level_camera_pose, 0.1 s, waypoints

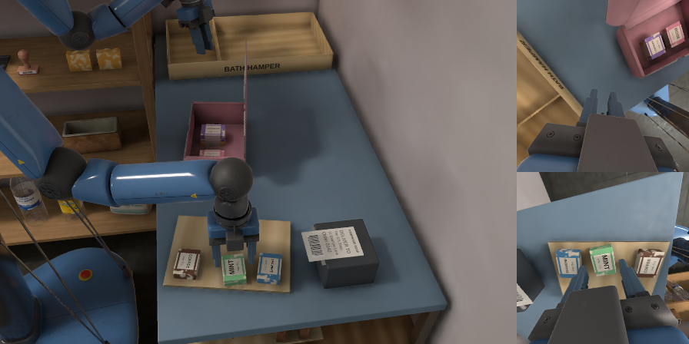R -35 834 618, 0 100 0, -99 0 -13, 58. L -138 728 1260, 20 97 -16, -61 -1 -79, 22. Base. Camera 902, 1 69 72, 100 -2 0
R491708405500600500401500487058 L465682565520597484439499421022 B500500500

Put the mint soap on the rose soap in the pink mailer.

R491717405500600500401500486058 B500501500
